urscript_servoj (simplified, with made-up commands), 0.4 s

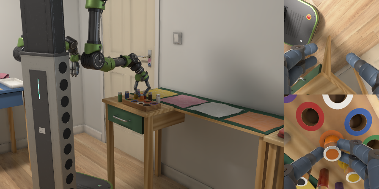R joints 7 -15 105 -32 -64 -125, 402 -315 853, 0 0 -100, -57 82 0, 18, tips 0 -19 145, 12 17 146, -12 16 147. L joints -12 -25 129 -21 -70 -147, 359 200 953, 0 0 -100, 94 34 0, 45, tips 0 32 146, 12 -30 147, -12 -30 147. Torso joints 744. Base. Camera -1338 -1252 1337, 86 46 -24, 47 -88 0
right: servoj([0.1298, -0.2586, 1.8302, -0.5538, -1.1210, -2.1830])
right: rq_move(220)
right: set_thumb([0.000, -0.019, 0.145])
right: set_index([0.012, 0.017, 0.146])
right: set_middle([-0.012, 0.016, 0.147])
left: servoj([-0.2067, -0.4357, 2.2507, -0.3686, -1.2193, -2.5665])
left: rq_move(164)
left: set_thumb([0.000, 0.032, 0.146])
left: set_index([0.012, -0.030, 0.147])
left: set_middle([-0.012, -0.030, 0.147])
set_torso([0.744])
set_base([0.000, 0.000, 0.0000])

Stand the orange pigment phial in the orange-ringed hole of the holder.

right: servoj([0.1295, -0.2586, 1.8318, -0.5530, -1.1233, -2.1840])
right: rq_move(217)
right: set_thumb([0.000, -0.020, 0.145])
right: set_index([0.012, 0.018, 0.146])
right: set_middle([-0.012, 0.017, 0.147])
left: servoj([-0.2067, -0.4353, 2.2511, -0.3685, -1.2203, -2.5669])
left: rq_move(163)
left: set_index([0.012, -0.031, 0.147])
left: set_middle([-0.012, -0.031, 0.147])
